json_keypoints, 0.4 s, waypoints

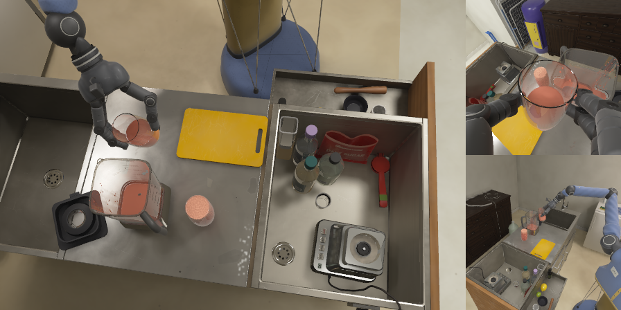R 464 -800 1200, 69 -2 -73, -27 -94 -22, 61, tips 0 -41 176, 15 41 178, -15 44 178. Camera 913 -792 2041, -30 15 -94, 60 80 -6
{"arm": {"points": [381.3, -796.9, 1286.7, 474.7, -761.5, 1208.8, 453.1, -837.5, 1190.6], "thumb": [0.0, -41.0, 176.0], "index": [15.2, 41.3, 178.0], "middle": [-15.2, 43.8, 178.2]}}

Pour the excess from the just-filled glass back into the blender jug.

{"arm": {"points": [328.4, -771.9, 1201.9, 426.3, -774.5, 1125.0, 399.1, -835.0, 1121.1], "thumb": [0.0, -10.4, 167.0], "index": [15.2, 15.1, 172.0], "middle": [-15.2, 18.1, 172.8]}}
